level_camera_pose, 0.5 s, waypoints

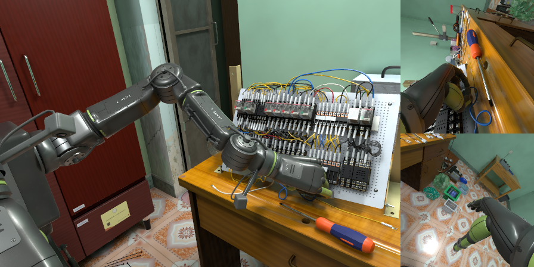R -173 259 173, 0 100 0, 72 0 -70, 96, tips 15 -12 123, 21 106 124, 4 106 125, -13 107 122, -28 104 102. L 231 405 535, 56 72 42, -73 18 66, 0, tips 19 -38 107, 20 -52 108, 7 -45 62, -10 -43 56, -22 -42 51. Camera 425, -5 38 92, 99 12 0
R457565293500600500572500430096t500500500i500500500m500500500r500500500l500500500 L558601384556572542427518566000t500500500i500500500m500500500r500500500l500500500

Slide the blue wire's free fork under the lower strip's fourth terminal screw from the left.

L558600384t499493496i500508495r500501500
